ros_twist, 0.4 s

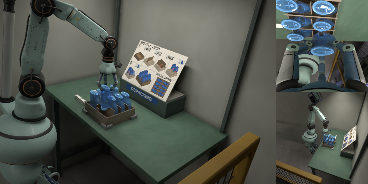R 316 -142 217, -4 -3 -100, -45 -89 5, 38, tips 0 -28 146, 22 13 146, -25 14 147. Base. Camera -447 -1148 805, 64 64 -43, 74 -67 10

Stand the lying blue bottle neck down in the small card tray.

twist: {linear: {x: 0.002, y: 0.000, z: -0.130}, angular: {x: 0.00, y: 0.00, z: 0.00}}
gripper: {position: 0.023}
thumb: {thumb_x: 0.000, thumb_y: 0.000, thumb_z: 0.000}
index: {index_x: 0.000, index_y: 0.000, index_z: 0.000}
middle: {middle_x: 0.000, middle_y: 0.000, middle_z: 0.000}
cmd_vel: {linear: {x: 0.000, y: 0.000}, angular: {z: 0.000}}
